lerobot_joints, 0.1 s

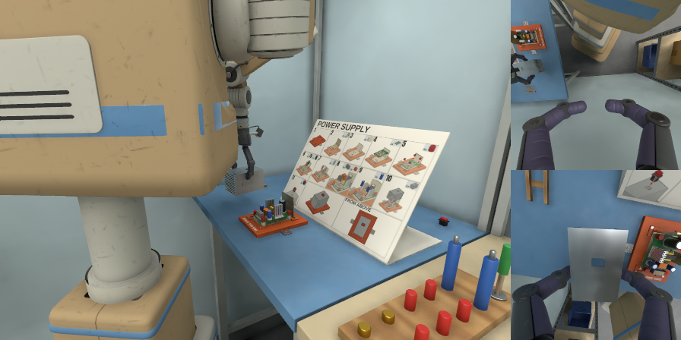R joints 102 11 -121 89 -62 12 -53, 414 -155 110, 1 0 -100, -76 -65 -1, 61, tips 0 -39 141, 0 38 141. L joints 148 17 -94 110 -83 56 124, 265 140 427, 0 0 -100, -51 86 0, 25, tips 0 21 130, 0 -20 130. Torso joints 590. Base. Camera -399 -294 350, 96 11 -27, 11 -99 -3
{"right_j1.pos": 102.5, "right_j2.pos": 11.4, "right_j3.pos": -120.5, "right_j4.pos": 89.0, "right_j5.pos": -61.7, "right_j6.pos": 11.7, "right_j7.pos": -52.6, "right_grip.pos": 48, "right_thumb_x.pos": 0.0, "right_thumb_y.pos": -39.0, "right_thumb_z.pos": 141.2, "right_index_x.pos": 0.0, "right_index_y.pos": 38.1, "right_index_z.pos": 141.3, "left_j1.pos": 147.8, "left_j2.pos": 17.5, "left_j3.pos": -94.2, "left_j4.pos": 109.6, "left_j5.pos": -83.1, "left_j6.pos": 55.9, "left_j7.pos": 124.1, "left_grip.pos": 20, "left_thumb_x.pos": 0.0, "left_thumb_y.pos": 20.9, "left_thumb_z.pos": 130.2, "left_index_x.pos": 0.0, "left_index_y.pos": -20.3, "left_index_z.pos": 130.4, "t1.pos": 590.0, "forward.pos": 0.0, "left.pos": 0.0, "turn_left.pos": 0.0}

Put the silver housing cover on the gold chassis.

{"right_j1.pos": 106.5, "right_j2.pos": 20.5, "right_j3.pos": -118.0, "right_j4.pos": 105.2, "right_j5.pos": -64.9, "right_j6.pos": 8.9, "right_j7.pos": -44.7, "right_grip.pos": 36, "right_thumb_x.pos": 0.0, "right_thumb_y.pos": -0.5, "right_thumb_z.pos": 125.6, "right_index_x.pos": 0.0, "right_index_y.pos": -14.6, "right_index_z.pos": 113.5, "left_j1.pos": 147.8, "left_j2.pos": 17.4, "left_j3.pos": -94.3, "left_j4.pos": 109.5, "left_j5.pos": -83.1, "left_j6.pos": 55.9, "left_j7.pos": 124.0, "left_grip.pos": 19, "left_thumb_x.pos": 0.0, "left_thumb_y.pos": 21.6, "left_thumb_z.pos": 130.2, "left_index_x.pos": 0.0, "left_index_y.pos": -20.6, "left_index_z.pos": 130.5, "t1.pos": 590.0, "forward.pos": 0.0, "left.pos": 0.0, "turn_left.pos": 0.0}
